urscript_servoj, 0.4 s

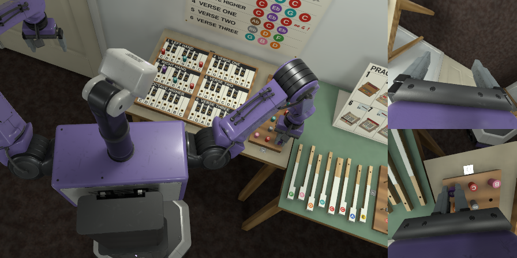R joints 155 39 -54 112 -2 -39 -18, 204 -573 53, -19 9 -98, 41 91 0, 15. L joints 151 25 16 97 -12 -74 40, 521 270 254, 0 0 -100, 0 100 0, 94. Torso joints 735. Base. Camera -269 -92 1290, 40 -11 -91, -8 -99 8
servoj([2.7008, 0.6788, -0.9489, 1.9470, -0.0384, -0.6720, -0.3228]) # right
rq_move(213) # right
servoj([2.6411, 0.4284, 0.2798, 1.6883, -0.2103, -1.2973, 0.7033]) # left
rq_move(0) # left
set_torso([0.735])
set_base([0.000, 0.000, 0.0000])

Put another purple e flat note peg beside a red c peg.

servoj([2.7081, 0.4561, -0.8458, 2.0913, 0.0940, -0.7208, -0.2507]) # right
rq_move(232) # right
servoj([2.6389, 0.4272, 0.2808, 1.6852, -0.2088, -1.2990, 0.7034]) # left
set_base([0.000, 0.000, -0.0001])
